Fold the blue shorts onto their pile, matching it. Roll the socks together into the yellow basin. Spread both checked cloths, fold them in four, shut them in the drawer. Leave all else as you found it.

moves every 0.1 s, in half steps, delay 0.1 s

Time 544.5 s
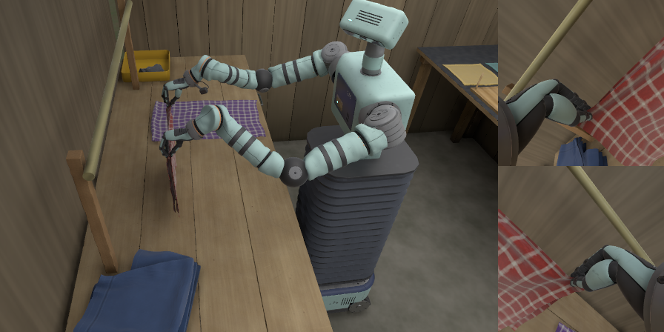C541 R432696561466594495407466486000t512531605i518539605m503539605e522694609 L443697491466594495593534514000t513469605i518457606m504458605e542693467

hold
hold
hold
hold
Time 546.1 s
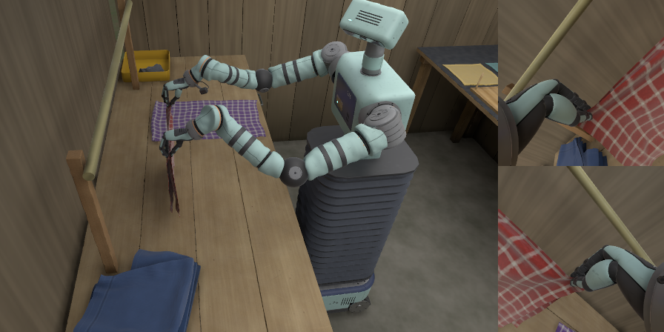C541 R432696561466594495407466486000t512531605i518539605m503539605e522694609 L443697491466594495593534514000t513469605i518457606m504458605e542693467

hold
hold
hold
hold
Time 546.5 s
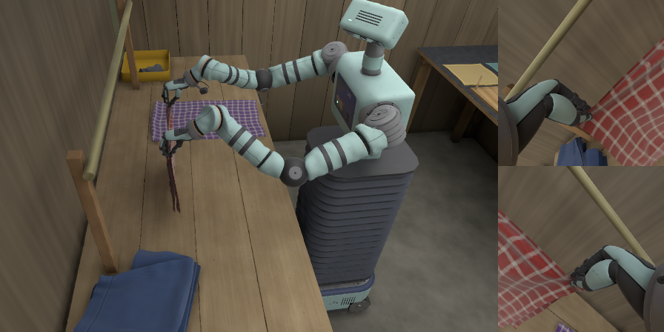C541 R432696561466594495407466486000t512531605i518539605m503539605e522694609 L443697491466594495593534514000t513469605i518457606m504458605e542693467

hold
hold
hold
hold
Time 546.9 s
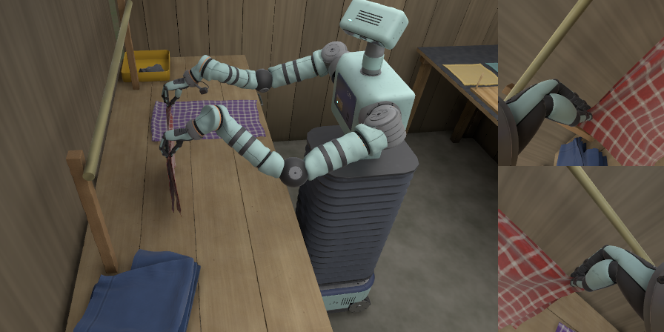C541 R432696561466594495407466486000t512531605i518539605m503539605e522694609 L443697491466594495593534514000t513469605i518457606m504458605e542693467

hold
hold
R503510499 L503508499
R503520499501500503500 L503520499501500503500
R504530500 L504530500
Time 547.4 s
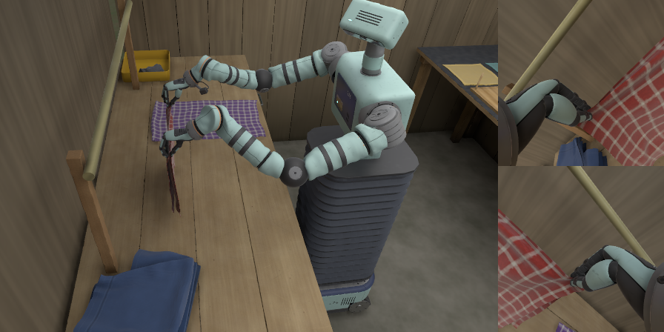C541 R432698561466594495407466486000t512531605i518539605m503539605e522696609 L443698491466594495593534514000t513469605i518457606m504458605e542694467

R506536501499500502500 L506536501499500502500
R509534500498500504500e510518515 L508534502498500504500
R514530503499500506500 L514530503499500506500
R525524505499500506500 L526524503499500506500
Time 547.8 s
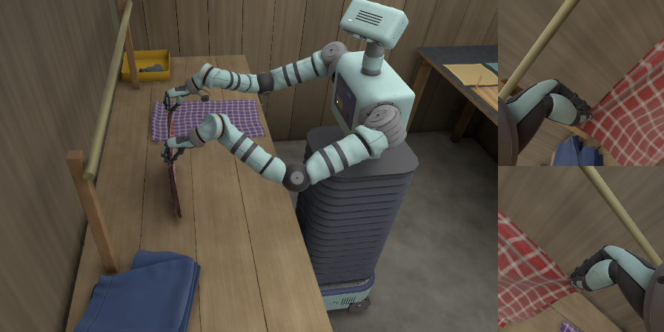C541 R433705561464593494408463486000t512531605i518539605m503539605e525700612 L444705491464593494592537514000t513469605i518457606m504458605e546700466

R534522505499500506500 L535522503499500506500
R540522506501500507500 L538522505499500506500e529534480
R542522507501500507500 L541522504499500506500
R540522506499500506500 L540522506499500506500
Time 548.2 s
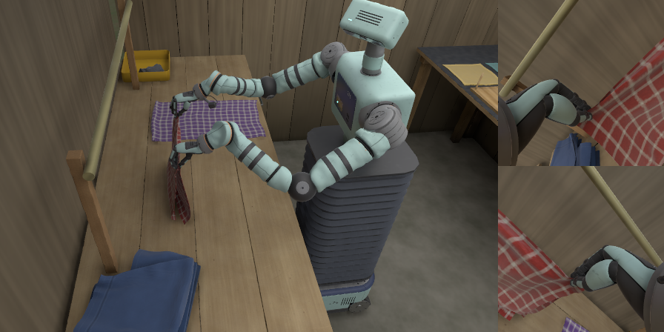C541 R441710562459591494410458486000t512531605i518539604m503539605e531709616 L451710492459591494590541513000t513469605i518457606m504458605e552708462

R537522507499500506500 L537522507499500506500
R536524506499500506500 L536524506499500506500
R534526505499500506500 L534526505499500506500
R532526504499500506500 L532526504499500506500
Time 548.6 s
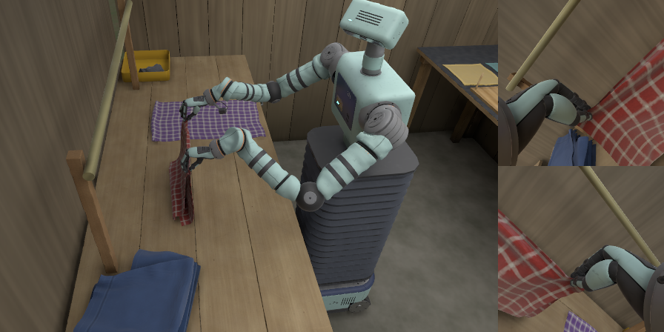C541 R448715563454589493412454487000t512531605i518539604m503539605e537716620 L459715493455589493588546513000t513469605i518457606m504458605e559715460

R531526506499500506500 L530526503499500506500
R531528506499500506500 L530526503498500508500
R529528505499500506500 L532528504498500508500
R529526505501500507500 L531528506499500506500
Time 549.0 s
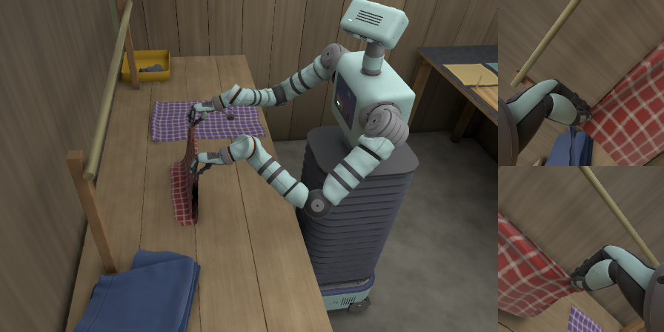C541 R455721564450586492415450487000t512531605i518539604m503539605e544722623 L465721494450586492585551512000t513469605i518457606m504458605e566721459

R531528506501500507500 L529528505499500506500
R531530506499500506500 L530530503499500506500e531518490
R529528505499500506500e530516516 L530530503499500506500e533516491
R529528505499500506500e530514516 L530528503499500506500e532518495
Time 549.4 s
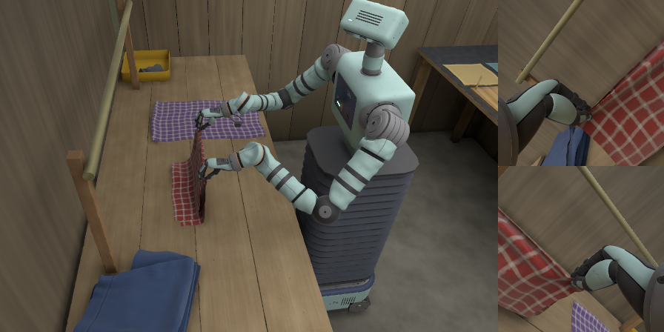C541 R461727565446584492417445488000t512531605i518539604m503539605e551727626 L472728495446584492583555512000t513469605i518457606m504458605e573725457

R530530503499500506500 L529528505499500506500e533518498
R531530506498500508500 L529530505499500506500e533518498
R531528506500500509500 L529528505499500506500e533518498
R529528505499500506500 L532528504499500506500e535516499
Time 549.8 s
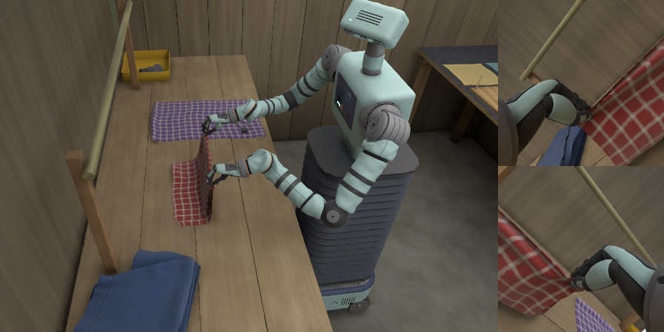C541 R467734566441581491420441488000t512531605i518539604m503539605e559731629 L478734496442581491580559511000t513469605i518457606m504458605e580729457

R529528505499500506500 L532528504499500506500e535516499
R532528504499500506500 L530528503501500507500e535514499
R532528504500500504500 L530530503499500506500e532514500
R529528505500500504500 L529528505499500506500e531512501
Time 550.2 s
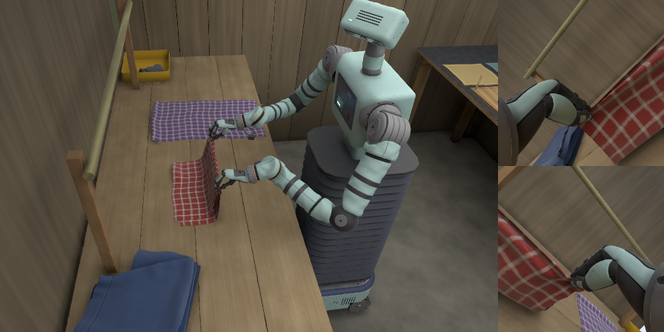C541 R473740567438578490423437489000t512531605i518539604m503539605e566734631 L484740497438578491577563511000t513469605i518457606m504458605e588733457

R528530507500500504500 L529528505499500506500e533512502
R529528505499500506500 L529528505500500504500e533510502
R529528505499500506500 L530528503500500504500e530510503
R529530505500500504500 L530530503499500506500e530510503
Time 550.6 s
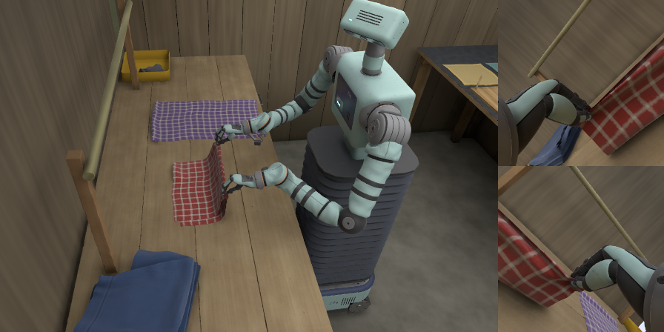C541 R480746568435575490425434489000t512531605i518539604m503539605e574736632 L490746498435576491575565511000t513469605i518457606m504458605e595735457

R529530505500500504500 L530530503e530508503
R529528505499500506500 L529528505498500504500e529508505
R531528506499500506500 L529528505499500506500e529508505
R531528506500500504500 L530528503499498506500e529506505
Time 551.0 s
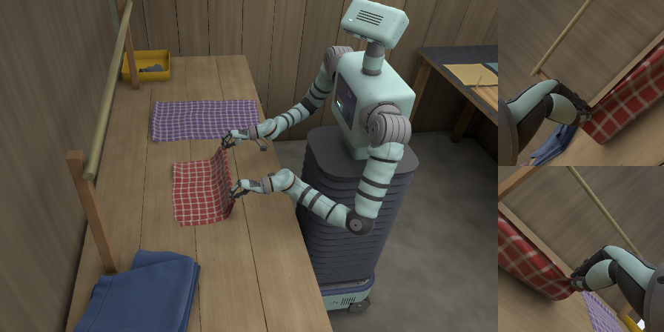C541 R486752569432573490428431489000t512531605i518539604m503539605e582738633 L496753499432573490572568510000t513469605i518457606m504458605e602737458

R529526505500500504500 L530526503499498506500
R529526505500500504500 L532526504
R531526506 L532528504499500502500
R533526507501500503500 L532526504499500502500
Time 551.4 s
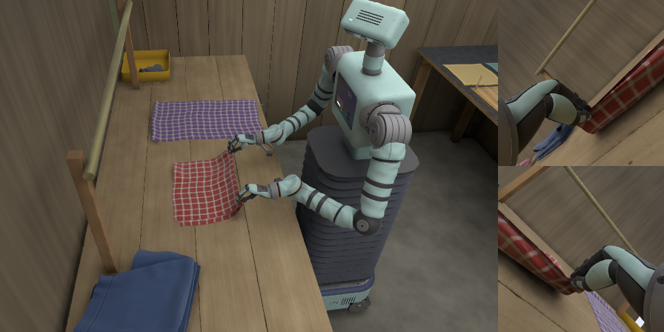C541 R492758570430571489430429489000t512531605i518539604m503539605e589739633 L503758500430571490570571510000t513469605i518457606m504458605e608738459

R531526506 L532524504501500503500
R525520505499500502500 L526520503
R519512503 L517514502499500502500
R511508501 L509508500
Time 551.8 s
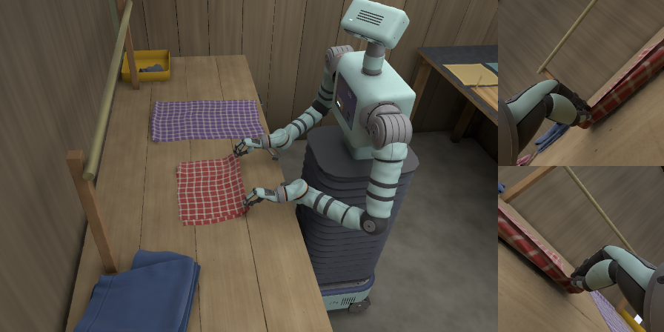C541 R498763571429570489431428490000t512531605i518539604m503539605e595739633 L509763500429570490569572510000t513469605i518457606m504458605e613738460

hold
L500500500
R499498502
hold
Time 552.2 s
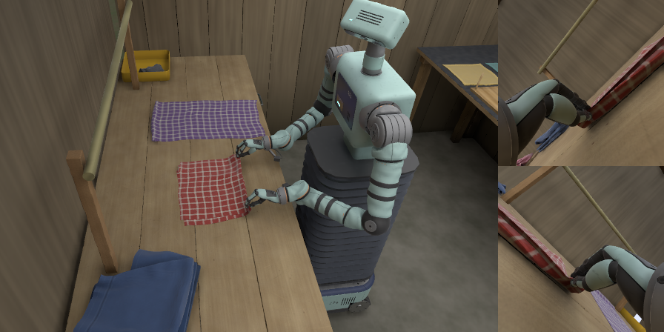C541 R499763571429570489431428490000t512531605i518539604m503539605e595739633 L510764501429569490569572510000t513469605i518457606m504458605e613739460

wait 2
Rt506539476i495477485 Lt505461477i496527484m500512492
Rt504529486i497486492m501496496e495498504 L503500499t503471486i497518491m500505496
R502500501t502506496i500508501m500511499 Lt501494496i499497499m499492499
Rt501488499i500519501m500523502 Lt500511500i499484500m499484500
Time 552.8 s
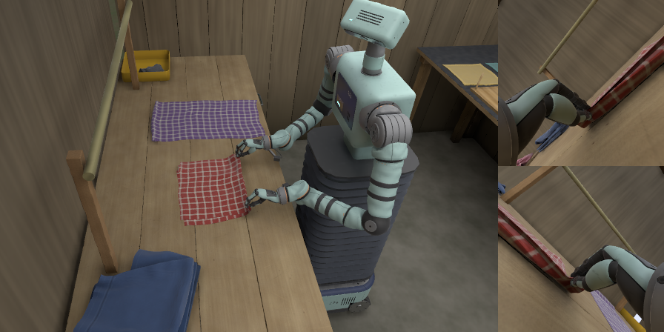C541 R499763571429570489431428490000t512532605i519541605m504542604e595739633 L510764501429569490569572510000t513468604i518456606m504455605e613738460

Rt501485500i500521501m500518501 Lt499515500i499482499m500485500
Rt500484501i499517500m500513500 Li500485499m500488500
Rt500493500i499507499m500504499 Lt500507500i500494500m500495500
Rt500498500i499501500 Lt500502500i500499500
